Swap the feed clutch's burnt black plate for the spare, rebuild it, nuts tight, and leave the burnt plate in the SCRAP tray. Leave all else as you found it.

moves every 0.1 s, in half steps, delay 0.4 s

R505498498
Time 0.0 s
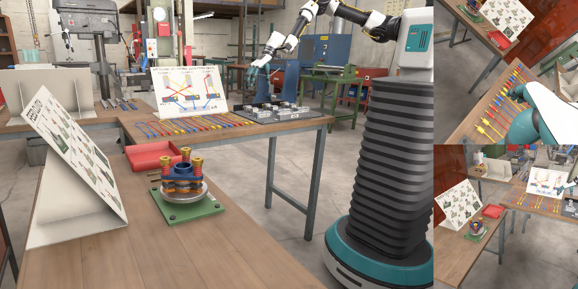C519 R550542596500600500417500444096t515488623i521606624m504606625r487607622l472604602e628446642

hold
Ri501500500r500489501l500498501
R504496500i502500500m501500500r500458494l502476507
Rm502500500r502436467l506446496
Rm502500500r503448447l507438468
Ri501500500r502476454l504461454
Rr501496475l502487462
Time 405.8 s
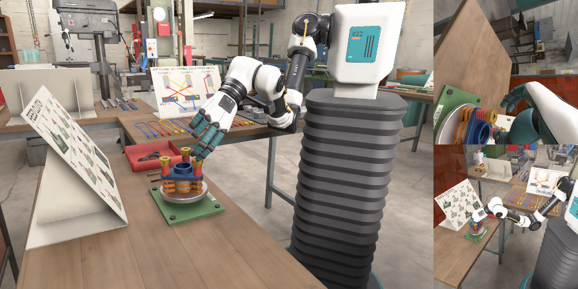C519 R489557402438579499502500400040t515519624i524574626m507574625r490540566l479539560e555557482

R500496504498462499500
R502498505499462497500
R500498506500462500500
R500498506500462500500
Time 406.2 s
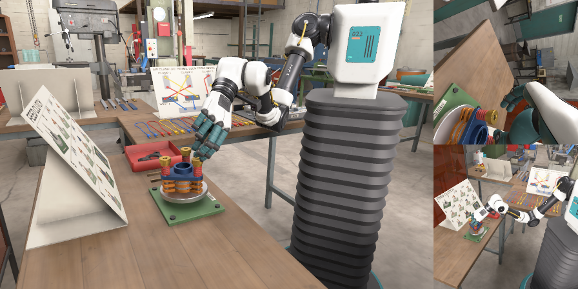C519 R489557402441579483529500404040t515519624i524574626m507574625r490540566l479539560e546557489

R500500504500466500500
R501508503498478499500
R502518501
R504524501501500498500
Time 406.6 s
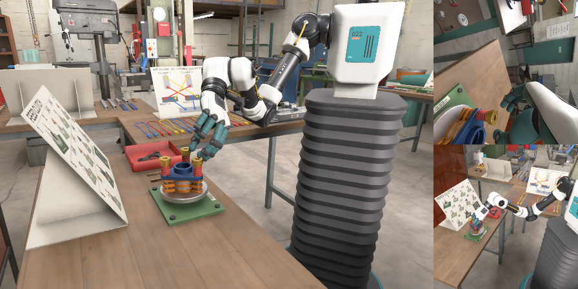C519 R489557403448579467553500415040t515519624i524574626m507574625r490540566l479539560e536554497

R504522500
hold
R502502501
hold
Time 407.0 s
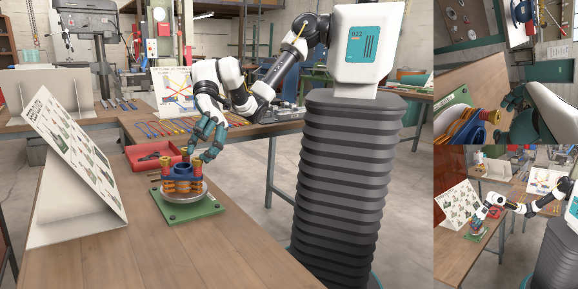C519 R489560403454578459567500425040t515519624i524574626m507574625r490540566l479539560e531552501

hold
R502496501t500504500i500493500m500495500
R500494500
Ri500493499m500495500
Rt500504500i500493499m500495500
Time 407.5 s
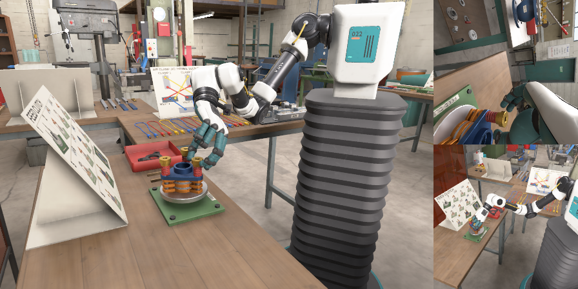C519 R489563403454579459566500425040t515519624i524574626m507574625r490540566l479539560e532552501

Rt500504500i500494500m500495500
Rt500504500i500501500m500495500
Rt500505500i500501500m500495500
R502496501t500505500m500499500
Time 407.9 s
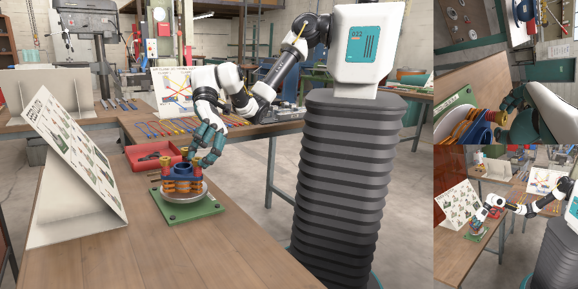C519 R488563403454579459566500425030t515523624i524567625m507569625r490540566l479539560e532552501

Rt500508498i499493499m500496498l500500499
Rt502522492i498486496m499489494r500500497l500500497
Rt504535485i497479493m499481491
Rt503529488i498483494m499485493r500500497
Rt503526490i498486495m499486494r500500497l501501497
